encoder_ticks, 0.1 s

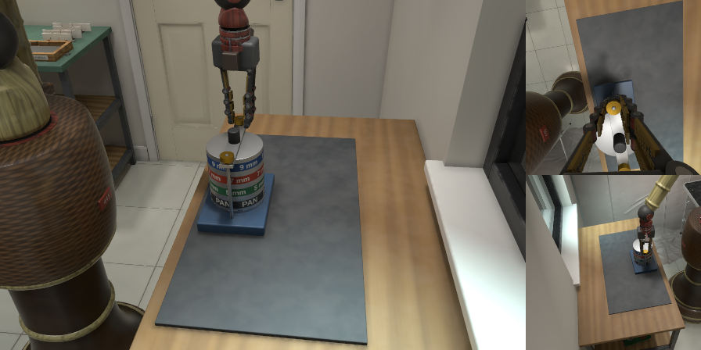R joints -16 6 35 101 0 38 112, 504 136 211, 0 0 -100, 99 -11 0, 27. Torso joints 295. Base. Camera 696 -813 709, -12 81 -57, 99 13 -3
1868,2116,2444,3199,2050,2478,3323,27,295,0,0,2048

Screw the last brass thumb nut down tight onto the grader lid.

1868,2117,2443,3198,2050,2481,3448,0,295,0,0,2048
